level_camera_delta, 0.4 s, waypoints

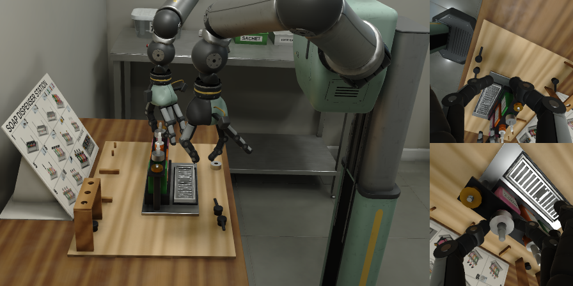R -126 597 1321, 0 100 0, 75 0 -67, 30, tips 0 -24 145, 23 77 145, 0 23 147, -23 78 145. L 5 514 1007, 0 100 0, -93 0 -38, 21, tips 0 20 145, 23 -102 129, 0 -19 147, -23 -103 129. Base. Camera 764, 3 43 90, 100 -6 0

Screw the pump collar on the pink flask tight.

R499499501500417500503t500497500i500502500m500502499r500500500 L500500500500500500501t500500500i500500500m500500500r500500500 B500500500
